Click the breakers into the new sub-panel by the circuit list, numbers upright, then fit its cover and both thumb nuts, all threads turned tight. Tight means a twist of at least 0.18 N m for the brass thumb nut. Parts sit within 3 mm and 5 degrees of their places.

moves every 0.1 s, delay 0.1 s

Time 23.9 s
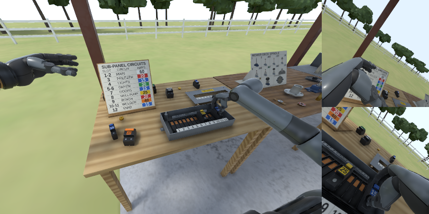C537 R586608386501600501473499596034t516520623i526570625m506570624r486543556e618574277 L428532347585527546546504411096t517513622i529394624m506393625r482393621e379578238

R500514500
R501510500
R501506500
R500502499
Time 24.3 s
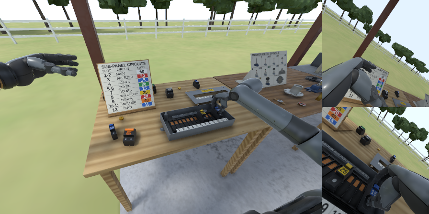C537 R586608385501600501473500596034t516520623i526570625m506570624r486543556e618573277 L428532347585527545546504411096t517513622i529394624m506393625r482393621e379578238

R500499499
R500498500
R500497500
hold
hold
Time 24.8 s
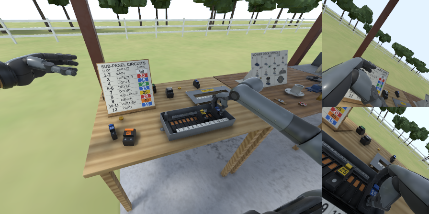C538 R586608385501600500473500596034t516520623i526570625m506571625r486543556e618573276 L428532347585527545546504411096t517513622i529394624m506393625r482393621e378577237

R499498499t502517496i499491498m500492497
Rt500501500i500501500m500499500
R499496500t500499500m500501500
R499492499t500499500i500502500m500501500
R499487499t500499500i500502500m500502500
R500486499t500498500i500503500m500503500
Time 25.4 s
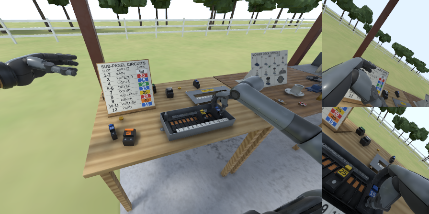C538 R586605385501600501473500596038t516518623i526573625m506572625r486543556e618572277 L428532347585527545546504411096t517513622i529394624m506393625r482393621e378578238

R501491500t500494500i501508500m500508500r500498504
Rt501489500i501512500m500513500r500497506
R500500500t501488500i501514500m500514500r500498507
Rr500499506
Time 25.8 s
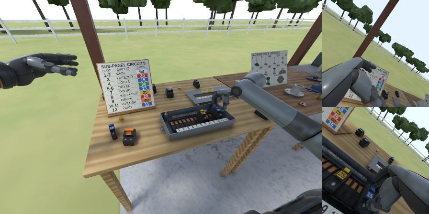C538 R586602385501600500473500596060t517508624i527585625m506585625r487540562e618571277 L428532347585527545546504411096t517513622i529394624m506393625r482393621e378578238

Rt500496500r500500505
hold
R500498500e501494500 L500497500
R500494500e501490500 L500493500e500494500
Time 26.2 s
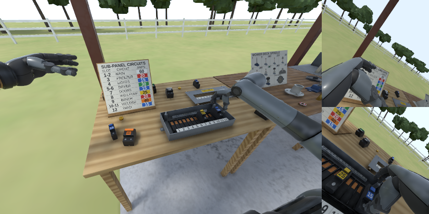C538 R586602385501600500473500596069t517504624i527589625m506589625r487540566e618571277 L428532347585527545546504411096t517513622i529394624m506393625r482393621e378578238

R500489500e500488500 L500489499e500489499
R500485499e500485500 L500485499e500485499
R500481499e500481501 L500481500e500481500
R500477500e500478501 L500477500e500478501
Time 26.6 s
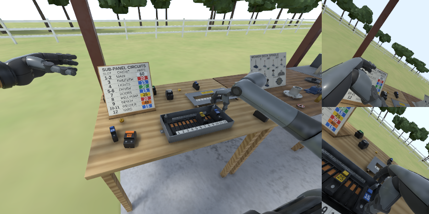C538 R586602385501600500473500596069t517504624i527589625m506589625r487540566e618570277 L428532347585527545546504411096t517513622i529394624m506393625r482393621e378577238

R500474500e500476502 L500474500e499476501
R500475500e500478501 L500475500e499477501
R500478500e500480501 L500479500e500479501
R500481500e500481501 L500482500e500482499
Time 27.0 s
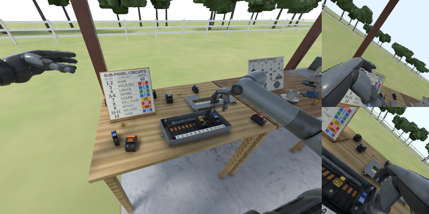C538 R586600385501600500473500596069t517504624i527589625m506589625r487540566e618570277 L428530347585527545546504411096t517513622i529394624m506393625r482393621e378576238

R500483500e500482500 L500483500e500483499
R500481500e500481501 L500481499e500482500
R500482500e500482500 L500482499e500482500
R500482500e500482500 L500482500e500482500
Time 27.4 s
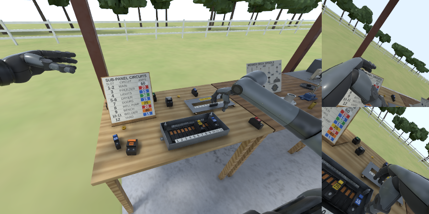C538 R586600385501600500473500596069t517504624i527589625m506589625r487540566e618569277 L428530347585527545546504411096t517513622i529394624m506393625r482393621e378576238

R500482500e500482500 L500482500e500482500
R500481500e500482501 L500481500e500482500
R500483500e500483500 L500483500e500483500
R500483499e500483500 L500483500e500483500
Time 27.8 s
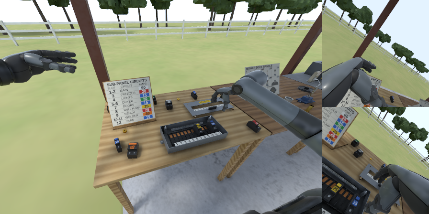C538 R586600385501600500473500596069t517504624i527589625m506589625r487540566e618570277 L428530347585527545546504411096t517513622i529394624m506393625r482393621e378577238

R500483499e500483500 L500483500e500483499
R500482500e499482501 L500482500e500482499
R500481500e500480501 L500480499e500481500
R500482500e500481500 L500482499e500482500
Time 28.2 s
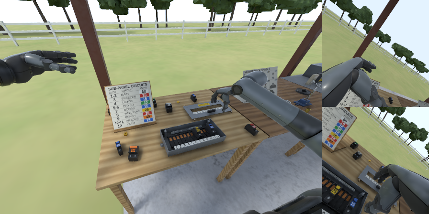C538 R586600385501600500473500596069t517504624i527589625m506589625r487540566e618570277 L428530347585527545546504411096t517513622i529394624m506393625r482393621e378576238

R500482500e500482500 L500483500e500483499
R500481500e500481501 L500481500e500481500
R500481500e500481501 L500481500e500481500
R500481500e500482500 L500481500e500481500
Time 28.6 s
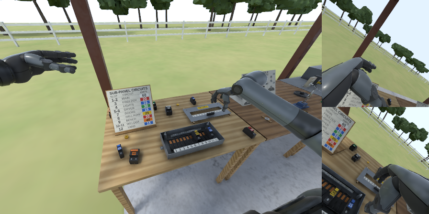C538 R586600385501600500473500596069t517504624i527589625m506589625r487540566e618569277 L428530347585527545546504411096t517513622i529394624m506393625r482393621e378576238

R500481499e500482500 L500481500e500481500
R500481500e500481500 L500481500e500482500
R500482500e500481500 L500482500e500482499
R500481500e500481500 L500482500e500481499
